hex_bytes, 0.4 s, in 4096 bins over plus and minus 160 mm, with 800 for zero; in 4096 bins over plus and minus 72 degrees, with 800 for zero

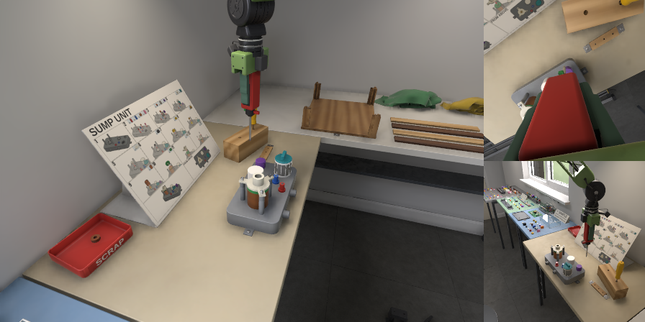R 20 289 786, 0 100 0, 60 0 80, 41. Camera 546, -1 53 85, 100 2 0

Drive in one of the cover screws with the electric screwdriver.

45952A75E800800800B22
